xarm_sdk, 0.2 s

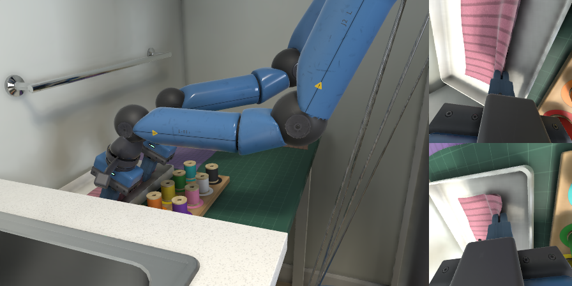R 607 56 28, 42 -4 -91, -90 8 -43, 2. L 623 221 28, 43 -4 -90, -90 8 -43, 2. Base. Camera 180 846 437, 26 -90 -35, -96 -27 -3
right.set_servo_cartesian([607.2, 56.0, 28.2, -154.8, -0.2, -95.3])
right.set_gripper_position(17)
left.set_servo_cartesian([623.0, 220.9, 28.5, -154.3, -0.1, -95.3])
left.set_gripper_position(17)
base.move(0.0, 0.0, 0.0)

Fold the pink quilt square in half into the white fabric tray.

right.set_servo_cartesian([607.2, 55.7, 27.7, -154.8, -0.3, -95.4])
right.set_gripper_position(0)
left.set_servo_cartesian([622.1, 220.8, 27.1, -154.8, 0.1, -95.3])
left.set_gripper_position(3)
base.move(-0.1, 0.0, 0.0)
